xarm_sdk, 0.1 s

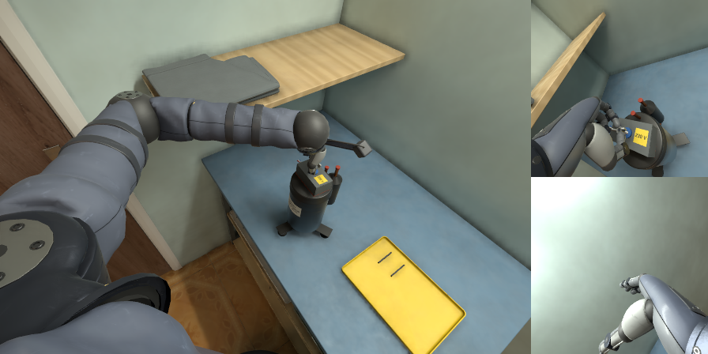R 428 -342 1634, 94 33 -6, 31 -93 -20, 96, tips 15 -12 123, 21 106 124, 4 106 125, -13 107 122, -28 104 102. L 570 164 1104, -1 1 -100, -98 -18 0, 2, tips 19 -34 107, 19 -57 108, 7 -45 63, -10 -43 56, -22 -42 51. Base. Head 31 50. Camera 116 40 1598, 55 33 -76, 51 -86 0
right.set_servo_cartesian([427.9, -342.1, 1634.0, -105.6, -77.7, -55.6])
right.set_gripper_position(850)
right.move_thumb(14.9, -12.0, 123.1)
right.move_index(21.1, 105.6, 124.2)
right.move_middle(3.9, 106.3, 125.3)
right.move_ring(-12.5, 106.7, 121.6)
right.move_little(-28.1, 104.4, 102.2)
left.set_servo_cartesian([570.2, 164.4, 1104.1, 179.8, 0.8, -79.9])
left.set_gripper_position(20)
left.move_thumb(18.8, -33.9, 106.7)
left.move_index(18.6, -57.1, 107.6)
left.move_middle(6.6, -45.3, 63.0)
left.move_ring(-10.0, -43.3, 55.7)
left.move_little(-21.8, -41.5, 51.2)
base.move(0.0, 0.0, 0.0)
head.move(30.9, 49.8)

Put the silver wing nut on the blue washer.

right.set_servo_cartesian([428.2, -342.3, 1633.9, -105.5, -77.7, -55.6])
left.set_servo_cartesian([570.8, 163.5, 1103.0, 179.8, 0.9, -79.9])
left.set_gripper_position(0)
left.move_thumb(19.1, -38.1, 105.3)
left.move_index(19.4, -52.6, 105.6)
left.move_middle(6.7, -44.5, 62.6)
left.move_ring(-10.1, -43.5, 55.5)
left.move_little(-21.4, -41.5, 51.3)
head.move(30.8, 49.8)
